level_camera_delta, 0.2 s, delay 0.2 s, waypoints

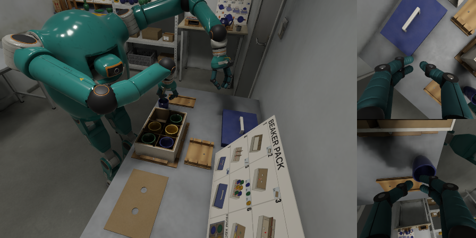R -40 552 783, -1 92 38, -98 -10 19, 13, tips 0 -16 145, 12 14 146, -12 14 147. L 227 461 763, 21 95 -23, -90 9 -42, 12, tips 0 15 146, 12 -14 146, -12 -14 147. Base. Camera 645, 2 67 74, 100 -3 0

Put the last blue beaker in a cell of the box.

R502530499500500500503t500499500i500502500m500502500 L500499500500499500501t500500500i500500500m500501500 B500500499
